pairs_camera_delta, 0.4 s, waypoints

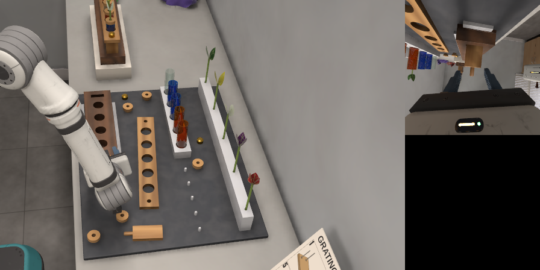R -264 54 1388, -28 -34 90, -94 30 -17, 55. Base. Camera 1154, 9 -70 -70

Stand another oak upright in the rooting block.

position x=+9 y=-6 z=-34 rotation rx=-13.1 ry=+5.1 rz=-21.9
